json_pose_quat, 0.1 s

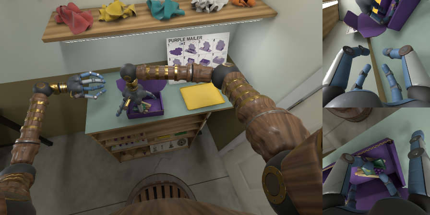R 606 77 898, 0 0 -100, 93 37 0, 28, tips 0 -23 161, 127 0 172, 0 24 163, -121 0 174. L 733 275 988, 30 -90 -31, -88 -13 -46, 58, tips 0 39 179, 39 0 179, 0 -38 179, -39 0 179. Base. Head -7 57. Camera 106 -6 1644, 53 -7 -84, -13 -99 0
{"right": {"position": [0.606, 0.077, 0.898], "rotation": [0.001, 0.563, 0.826, 0.001], "gripper": 0.028, "thumb": [0.000, -0.023, 0.161], "index": [0.127, 0.000, 0.172], "middle": [0.000, 0.024, 0.163], "ring": [-0.121, 0.000, 0.174]}, "left": {"position": [0.733, 0.275, 0.988], "rotation": [0.213, 0.517, -0.624, 0.545], "gripper": 0.058, "thumb": [0.000, 0.039, 0.179], "index": [0.039, 0.000, 0.179], "middle": [0.000, -0.038, 0.179], "ring": [-0.039, 0.000, 0.179]}, "base": [0.000, 0.000, 0.000], "head": [-0.128, 0.998]}

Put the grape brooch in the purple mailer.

{"right": {"position": [0.606, 0.076, 0.899], "rotation": [0.002, 0.566, 0.825, 0.003], "gripper": 0.034, "thumb": [0.000, -0.026, 0.162], "index": [0.128, 0.000, 0.172], "middle": [0.000, 0.027, 0.163]}, "left": {"middle": [0.000, -0.039, 0.179], "ring": [-0.038, 0.000, 0.179]}}
